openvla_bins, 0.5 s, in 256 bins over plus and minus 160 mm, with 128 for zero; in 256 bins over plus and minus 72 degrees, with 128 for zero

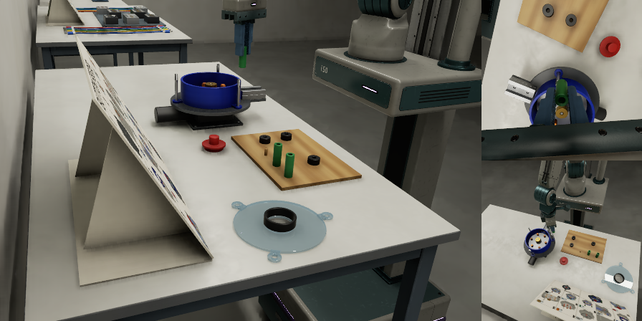R 6 -266 1099, -4 90 43, -63 31 -72, 16. Base. Camera 431, 4 -91 -42

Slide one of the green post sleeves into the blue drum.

122 138 147 128 128 128 0 128 128 128
